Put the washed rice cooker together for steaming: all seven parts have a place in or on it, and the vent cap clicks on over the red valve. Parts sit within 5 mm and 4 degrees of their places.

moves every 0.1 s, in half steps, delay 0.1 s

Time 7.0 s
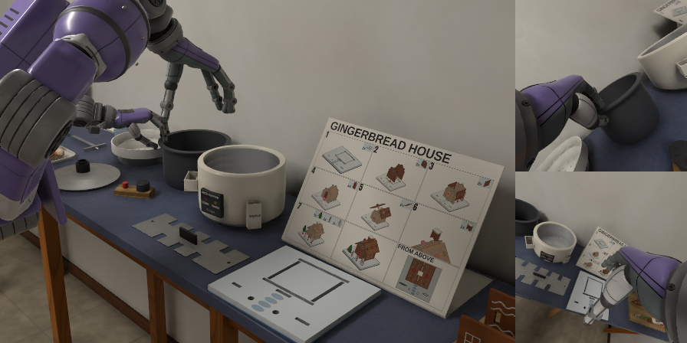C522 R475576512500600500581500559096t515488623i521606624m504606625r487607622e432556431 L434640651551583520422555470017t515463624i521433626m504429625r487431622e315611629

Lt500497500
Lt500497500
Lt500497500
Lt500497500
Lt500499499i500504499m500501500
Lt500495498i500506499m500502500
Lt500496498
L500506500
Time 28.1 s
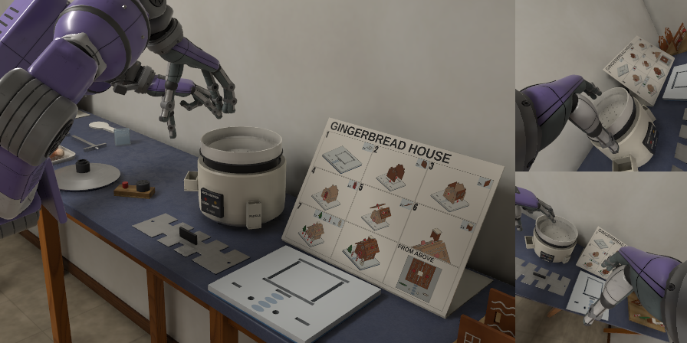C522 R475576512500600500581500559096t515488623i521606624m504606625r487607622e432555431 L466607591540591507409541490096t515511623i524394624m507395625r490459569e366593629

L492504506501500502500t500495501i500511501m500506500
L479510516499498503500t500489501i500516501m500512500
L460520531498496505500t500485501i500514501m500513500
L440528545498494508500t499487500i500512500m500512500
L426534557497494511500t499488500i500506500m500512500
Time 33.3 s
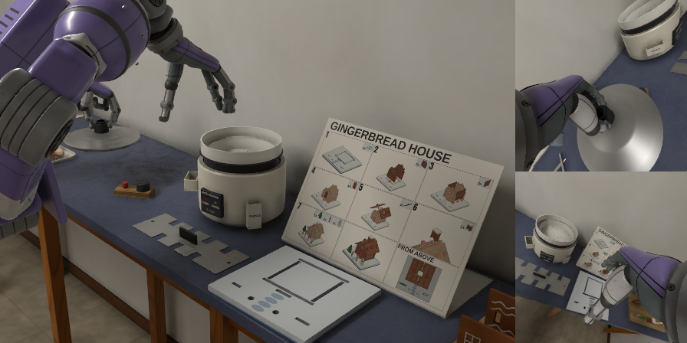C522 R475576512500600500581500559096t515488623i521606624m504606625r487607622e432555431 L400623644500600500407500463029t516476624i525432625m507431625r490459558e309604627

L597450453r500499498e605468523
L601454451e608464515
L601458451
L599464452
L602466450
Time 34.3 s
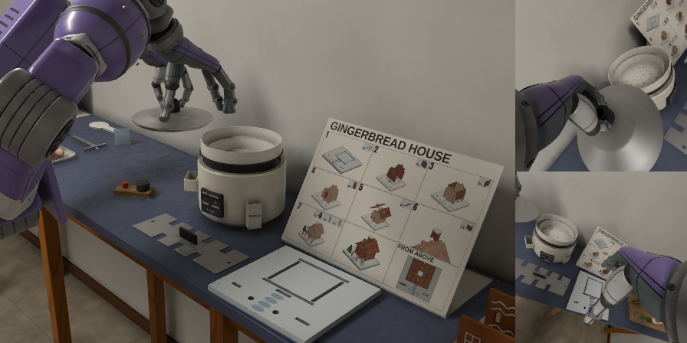C522 R475576512500600500581500559096t515488623i521606624m504606625r487607622e432556431 L452602620499600500407499463029t516476624i525432625m507431625r490458556e364587628

L607480450
L609484449
L605492451
L601506451
L588520457
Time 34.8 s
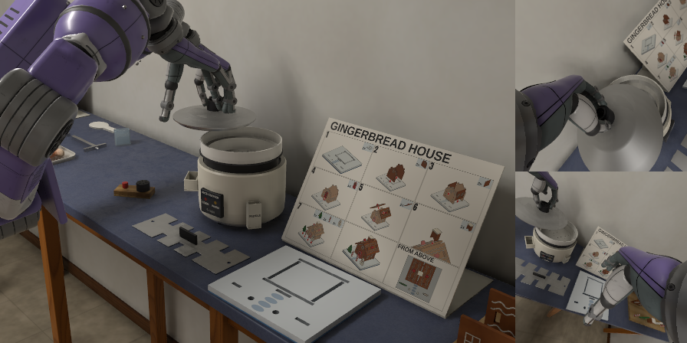C522 R475576512500600500581500559096t515488623i521606624m504606625r487607622e432556431 L479598608499600500407499463029t516476624i525432625m507431625r490458556e390581611

L562532471
L532536488
L511524499
L501510502
hold
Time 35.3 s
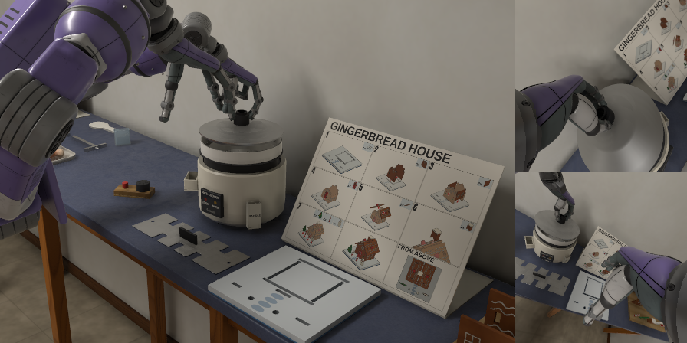C522 R475576512500600500581500559096t515488623i521606624m504606625r487607622e432556431 L493605601500600500407500463029t516476624i525432625m507431625r490458556e401583601

hold
L500498500
Le497492499
hold
hold
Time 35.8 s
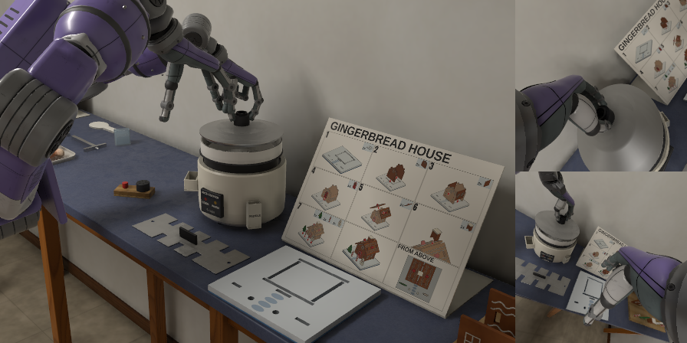C522 R475576512500600500581500559096t515488623i521606624m504606625r487607622e432556431 L493605601500600500407500463029t516476624i525432625m507431625r490458556e400583601

L499508498
L501514497
L502518499498500501500
L500516500
L500514500
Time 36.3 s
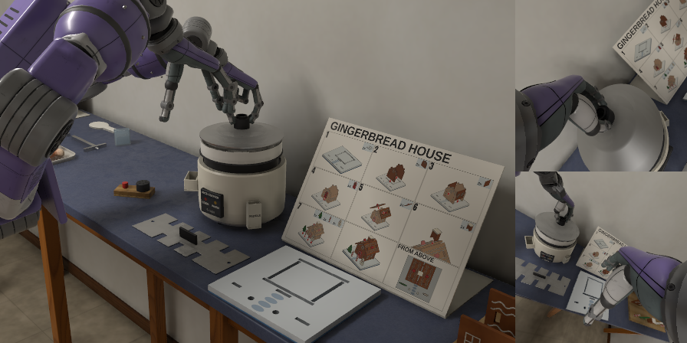C522 R475576512500600500581500559096t515488623i521606624m504606625r487607622e432556431 L493607601500600500407500463029t516476624i525432625m507431625r490458556e400584602

L500512500
hold
hold
L499502498500500500500
hold
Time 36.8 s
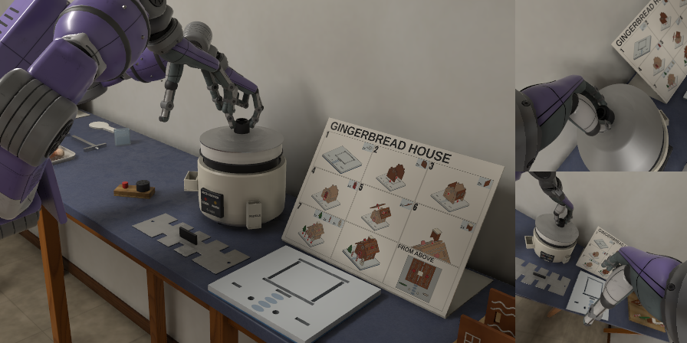C522 R475576512500600500581500559096t515488623i521606624m504606625r487607622e432556431 L493609601500600499407500463029t516476624i525433625m507431625r490458556e400585603

L500502500
Lt505460482i496520493r500499500
Lt503469489i497515495m499516494
Lt501489498i499505499m500506499
L500500500t500501500i501500500m500499500r500501500
Lt500501500i501499500
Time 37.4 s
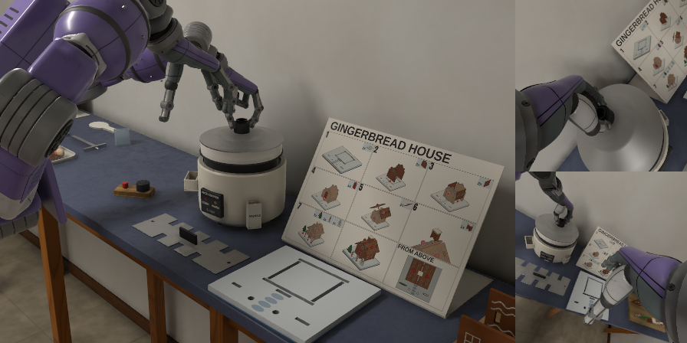C522 R475576512500600500581500559096t515488623i521606624m504606625r487607622e432556431 L493609601500600499407500463030t516476624i524432625m507431625r490457556e400585603

Lt500501500i500498500m500498500
L500500500t500501500i500498500m500498500
Lt500505500i500494500m500494500r500500502
Lt500510499i500489500m500490499r500501505
Lt500508500i499491500m500492500r500501505
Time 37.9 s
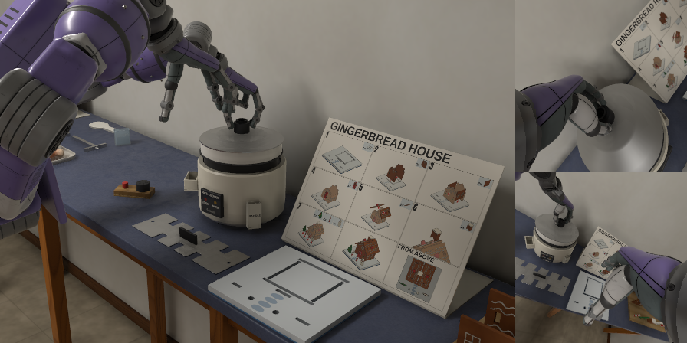C522 R475576512500600500581500559096t515488623i521606624m504606625r487607622e432556431 L493609601500600499407500463040t516481625i525427625m507425626r490458557e400585603

Lt500504500i499495500m500496500r500501506
L500498500r500501505
L500484500
L500466500t500496500i500502500m499502500r500500503
L496450500500496500500t500490500i500508500m499508500
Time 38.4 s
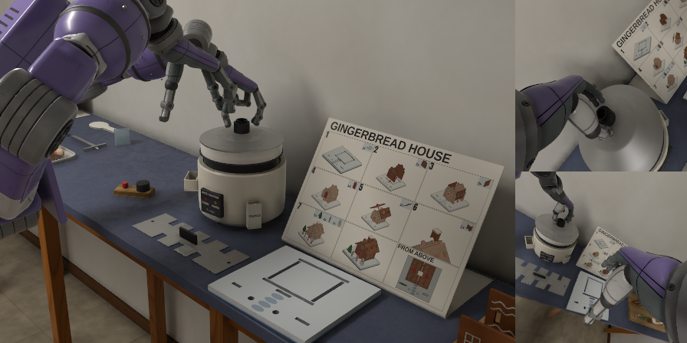C522 R475576512500600500581500559096t515488623i521606624m504606625r487607622e432556431 L493607601500600499407500463053t515487624i524420625m507419625r490460565e400585603

L490444503500492500500t499488500i500512500m500512500r500500501
L462460514500484500500t500491499i499504500m500505499r500500499
L430482526500476500500t500501500i500501500m500501500r500500499e444482557
L409514537500470500500t500498500i500502500m500503500e426502583
L406534537500468500500t501488498i499508499m500507499r500500499e428514577
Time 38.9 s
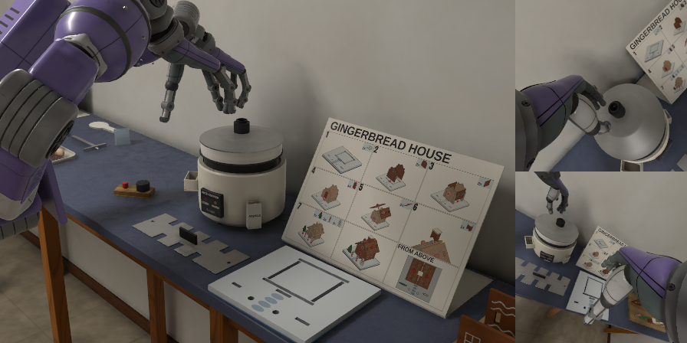C522 R475576512500600500581500559096t515488623i521606624m504606625r487607622e432556431 L483598604500600499413500451034t515477624i524428625m506428625r490460565e395579605

L410550535500468500500t500499500i500501500m500501500r500500501e429522570
L410556535501468502500t500496499i500502499m500502499r500500501e428522561
L411560534499470503500t499505501i501499501m500499501e433524552
L411562534499470503500e436528546
L413564533498468501500e438530540
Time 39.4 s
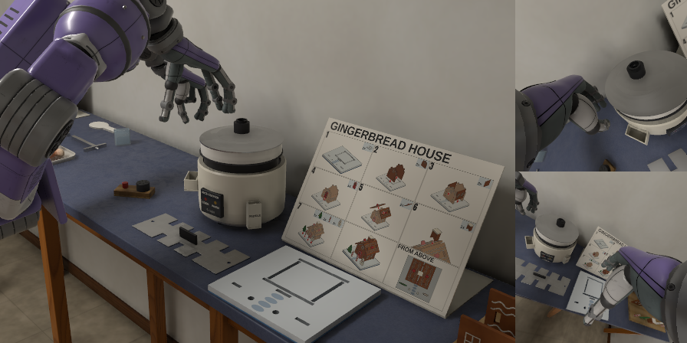C522 R475576512500600500581500559096t515488623i521606624m504606625r487607622e432556431 L460611613501600500429501429026t515473624i524432625m506432625r490460566e377584622

L417564531498468501500e436524534
L415566532499468503500e437530531
L417564531499470503500e437528527
L418564530501470502500
L420566529501470502500
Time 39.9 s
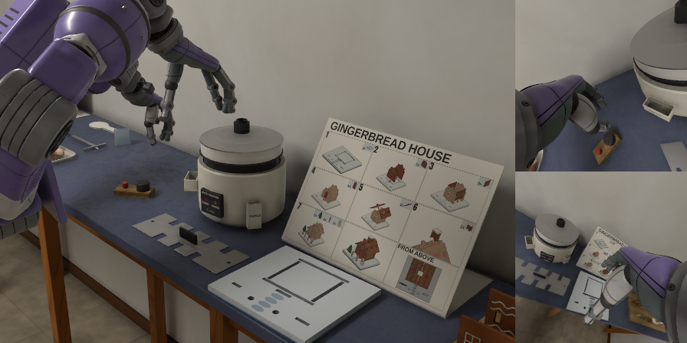C522 R475576512500600500581500559096t515488623i521606624m504606625r487607622e432556431 L438628620501600500452500412028t515475624i524432626m506432626r490460566e360591630

L421568531498470501500
L423572530498468501500
L430570526501470502500
L440566523501474502500
L458556515501480502500
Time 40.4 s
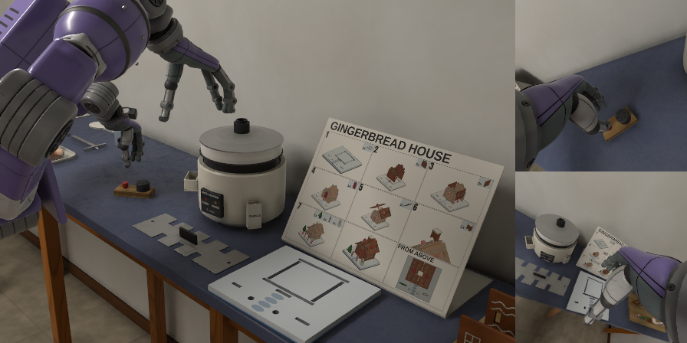C522 R475576512500600500581500559096t515488623i521606624m504606625r487607622e432556431 L419645627500600500476500403028t515475624i524432626m506432626r490460566e345600634

L475542509498486501500
L490524503500492500500
hold
hold
hold
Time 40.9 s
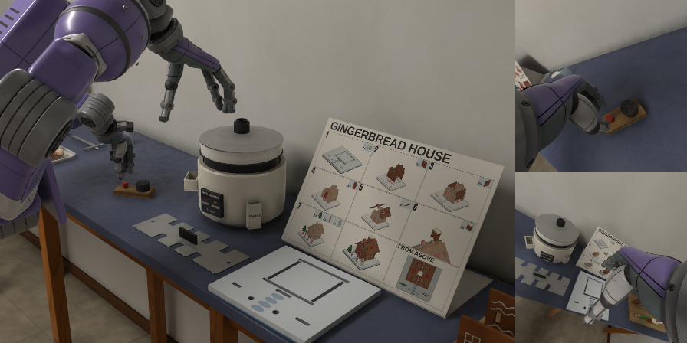C522 R475576512500600500581500559096t515488623i521606624m504606625r487607622e432556431 L414653629500600500485500401028t515475624i524432626m506432626r490460566e341605634

L500506500e502494499
L500516500
L502528499
L502536499499500503500t500497500i500505500m500503500
L500530500t500495500i500507500m500505500
L500520500500500500500t500495500i500507500m500506500
